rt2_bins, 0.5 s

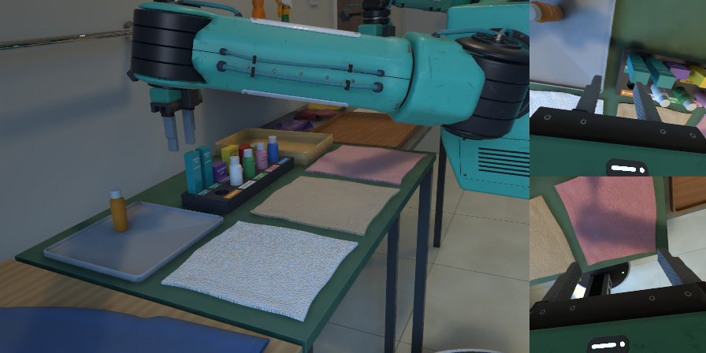R 431 -256 989, 0 0 -100, 0 -100 0, 110. L 658 223 907, 0 0 -100, 11 -99 0, 46. Base. Camera -68 942 1173, 55 -77 -33, -82 -57 -6

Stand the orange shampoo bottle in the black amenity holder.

0 128 128 128 128 128 128 0 155 203 127 128 128 128 149 128 128 128
